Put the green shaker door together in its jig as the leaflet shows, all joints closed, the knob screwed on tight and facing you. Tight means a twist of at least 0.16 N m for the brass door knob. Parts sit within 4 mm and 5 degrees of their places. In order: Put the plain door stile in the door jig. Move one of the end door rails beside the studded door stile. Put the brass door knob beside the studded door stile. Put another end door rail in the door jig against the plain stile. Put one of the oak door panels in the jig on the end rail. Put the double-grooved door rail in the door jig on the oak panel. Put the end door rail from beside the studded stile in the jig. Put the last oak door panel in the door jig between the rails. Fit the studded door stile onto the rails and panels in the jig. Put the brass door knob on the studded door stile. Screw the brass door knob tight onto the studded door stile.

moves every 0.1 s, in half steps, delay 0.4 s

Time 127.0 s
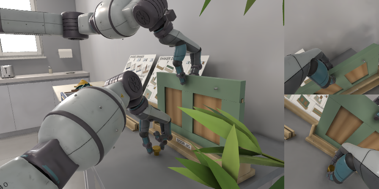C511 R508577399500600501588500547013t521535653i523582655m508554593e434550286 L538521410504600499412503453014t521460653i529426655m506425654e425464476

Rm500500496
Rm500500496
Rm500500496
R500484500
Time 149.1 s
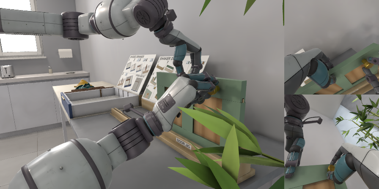C511 R544524376587502549529417452011t522537653i524580654m509556578e404568290 L538521411504600499412503453014t522460653i531426655m506425654e425464476

R497504503
R496500501
R501498502
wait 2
R502500501
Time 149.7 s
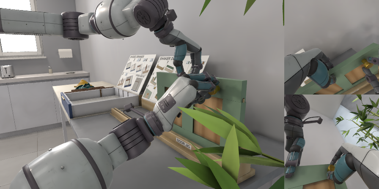C511 R544524376587502548529417452011t522537653i524581654m509556578e404568291 L538521411504600499412503453014t522460653i531426655m506425654e425464476

R501500502
R497500503
R499498502
hold
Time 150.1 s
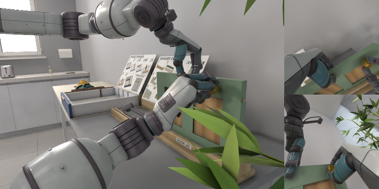C511 R544524376587502548529417452011t522537653i523581654m509556578e404568291 L539521411504600499412503453014t522460653i531426655m506425654e425464476

hold
R502498501
R503498503
R499498504
R496498501
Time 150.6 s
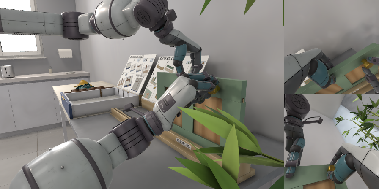C511 R544524376587502548529417452011t522537653i523581654m509556578e404568291 L538521411504600499412503453014t522460653i531426655m506425654e425464476

R500498500
hold
hold
R502500501
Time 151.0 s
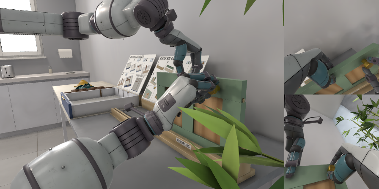C511 R544524376587503548529417452011t521537653i523581654m509556578e404568291 L539521411504600499412503453014t522460653i531426655m506425654e425464476

R501500502
R497496503
R498498501
R500498500
hold
R502498501
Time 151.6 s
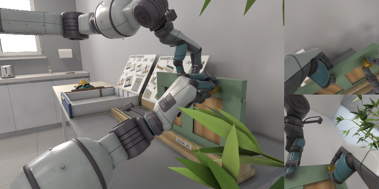C511 R544524376587502548529417452011t522537653i523581654m509556578e404568291 L539521411504600499412503453014t522460653i531425655m506425654e425464476

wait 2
R499496502
R498496501 Lt503479493
R500496500
hold
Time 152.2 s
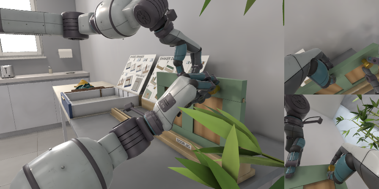C511 R544524376587503548529417452011t522537653i523581654m509556578e404568291 L539521411504600499412503453014t522460653i531425655m506425654e425464476

R502498501
hold
R501496502
R498496501
R500498500
hold
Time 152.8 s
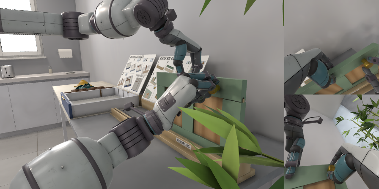C511 R544524376587503548529417452011t521537653i523581654m509556578e404568291 L539521411504600499412503453014t523460653i531425655m506425654e425464476

R502498501
R502498501
hold
R500496500
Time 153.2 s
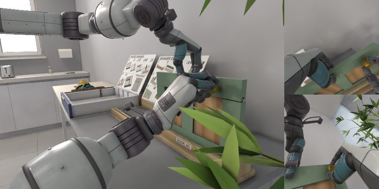C511 R544523376587503548529417452011t521537653i523581654m509556578e404568291 L538521411504600499412503453014t523460653i531426655m506425654e425464476

R499496498
hold
R502498499
R502498501
R505498503
R502498501
R499498498
hold
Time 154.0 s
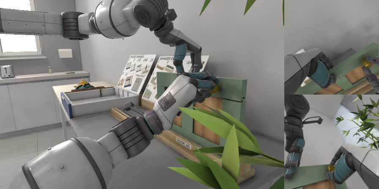C511 R544523376587503549529417452011t521537653i523580654m509556578e404568291 L538521411504600499412503453014t523460653i531426655m506425654e425464476

R502498499
hold
R504500501
R502500501
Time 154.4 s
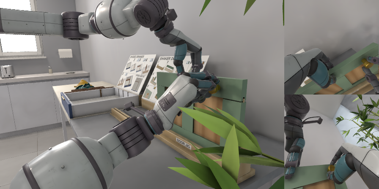C511 R544523376587503549529417452011t522537653i523580654m509556578e404568291 L539521411504600499412503453014t523460653i531426655m506425654e425464475

R500498500
R499500496
hold
R502500499
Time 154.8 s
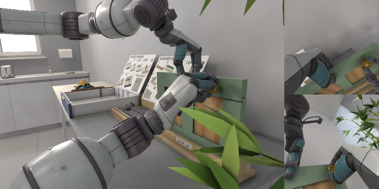C511 R544523376587503549529417452011t522536653i524580654m509556578e404567291 L539521411504600499412503453014t523460653i531425655m506425654e425464475

R504500501
hold
R502500501
R502500499
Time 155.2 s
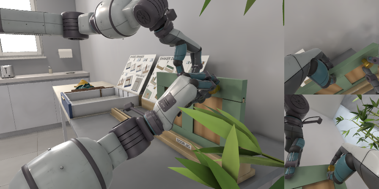C511 R544523376587503549529417452011t522536653i524580654m509556578e404567290 L538521411504600499412503453014t523460653i531426655m506425654e425464475

R499500498
hold
R502500499
R502500501
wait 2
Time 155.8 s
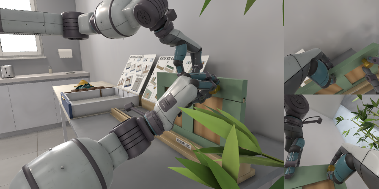C511 R544524376587502549529417452011t522536653i524580654m509556578e404567290 L539521411504600499412503453014t523460653i531426655m506425654e425464475

R499502498
hold
R500502500
hold
R503500503
hold
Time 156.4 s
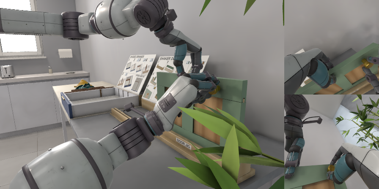C511 R544524376587502549529417452011t522536653i524580654m509556578e404567290 L539521411504600499412503453014t523460653i531426655m506425654e425464475

R502502501
R499506498
R498504501
R496504501
R498506501
R500504500
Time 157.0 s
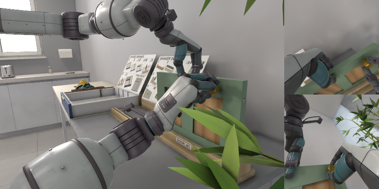C511 R544524376587502549529417452011t522536653i524580654m509556578e404567290 L539521411504600499412503453014t523460653i531425655m506425654e425464475

R502502499
R502500501
hold
R502500501
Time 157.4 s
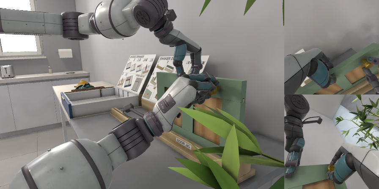C511 R544524376587502548529417452011t522537653i524580654m509556578e404567290 L538521411504600499412503453014t523460653i531426655m506425654e425464476

R502500501t500512497
hold
R501498502
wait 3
R500500500519500507500
R500502500542500517500t500510497i501489497
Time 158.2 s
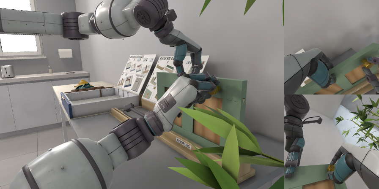C511 R544524376587502549529417452011t522536653i524580654m509556578e404567290 L539521411504600499412503453014t523460653i531426655m506425654e425464475

R500500500565500531500
R500498500579500541500t501510498i501490498e456538621
R500498500587502547500t501510498e483520591
R502498499588502551500i501491498e510506562
R502498499588502551500t502510498e530496537
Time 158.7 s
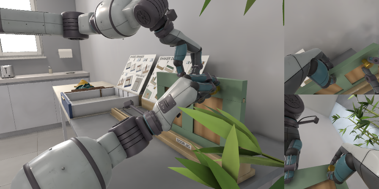C511 R544524376587501549531422446011t521536653i524580654m509556578e402570296 L539521411504600499412503453014t523460653i531426655m506425654e425464476

R502500499588500551500e544490521 Lt501479493i498519492m500506498
R502500499586500550500e541490534
R502500499586500552500e530496566
R500498500586500552500e521496592
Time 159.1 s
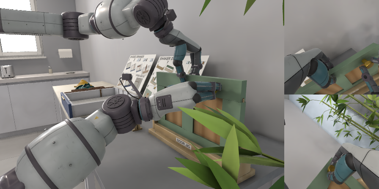C511 R544523376587498549548482414012t520535653i523579654m509556578e398574313 L538521411504600499412503453014t523460653i531426655m506425654e425464476

R502498499586500552500e523492600
R502498499586500552500e527486600
R504500499586500552500
R504498499586500550500e537476589
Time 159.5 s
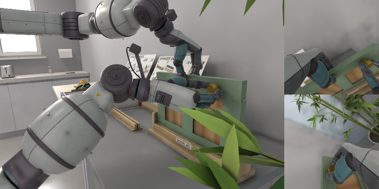C511 R545524375587498549543550425012t521535653i523579654m509556578e404573321 L539521411504600499412503453014t522460653i529426655m506426654e425464475

R504498499585500548500e541474561
R501500498576500545500e539478528
R501500496561500536500t502507498i501493498e532484511
R503500497536500523500t500502500i500498500
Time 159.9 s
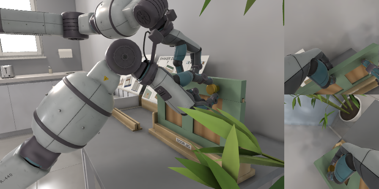C511 R544524375587499549517594471012t520536653i523580654m509556578e408571341 L538521411504600499412503453014t522460653i529426654m506426654e425464476

R503500497t500499500i500501500
Rt500499500
R502498499500500500500t500499500
Rt500499500i500500499
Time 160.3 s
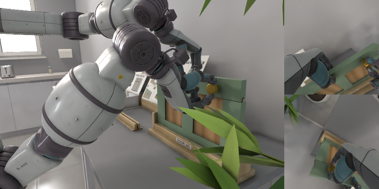C511 R545524375588499548490598519012t521536653i523580654m509556578e414567350 L539521411504600499412503453014t522460653i529426654m506426654e425464476

Rt500497500i500502500
hold
R500502500488500493500t500497500i499502500
R498502501467498480500i499502500
